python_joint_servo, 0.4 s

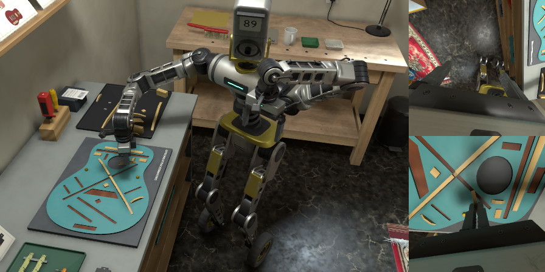R joints 63 43 -65 86 -110 94 81, 496 -247 77, 0 0 -100, -67 -74 0, 6. L joints -11 135 39 103 138 -97 37, 341 265 425, 0 0 -100, 0 -100 0, 110. Torso joints 437. Base. Camera 1200 730 1181, -60 -48 -64, -65 76 3
right.servo_j([1.092, 0.746, -1.134, 1.508, -1.924, 1.642, 1.405])
right.gripper.move(0.006)
left.servo_j([-0.185, 2.354, 0.676, 1.804, 2.414, -1.695, 0.642])
left.gripper.move(0.110)
torso.move(0.437)
base.move(0.000, 0.000, 0.000)

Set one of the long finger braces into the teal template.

right.servo_j([1.173, 0.488, -1.191, 1.246, -1.956, 1.596, 1.127])
right.gripper.move(0.000)
